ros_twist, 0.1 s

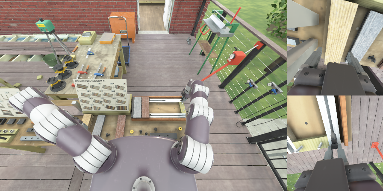R 565 -390 61, 0 -1 -100, 100 1 0, 19. L 273 500 84, 0 0 -100, 3 -100 0, 84. Base. Head 0 55. Camera 16 1 908, 57 0 -82, 0 -100 0

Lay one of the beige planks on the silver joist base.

right_twist: {linear: {x: 0.007, y: 0.020, z: -0.014}, angular: {x: 0.00, y: 0.00, z: 0.00}}
right_gripper: {position: 0.000}
left_twist: {linear: {x: 0.006, y: 0.003, z: -0.106}, angular: {x: 0.00, y: 0.00, z: 0.00}}
left_gripper: {position: 0.084}
cmd_vel: {linear: {x: 0.000, y: 0.000}, angular: {z: 0.00}}
head: {pan: 0.00, tilt: 0.00}
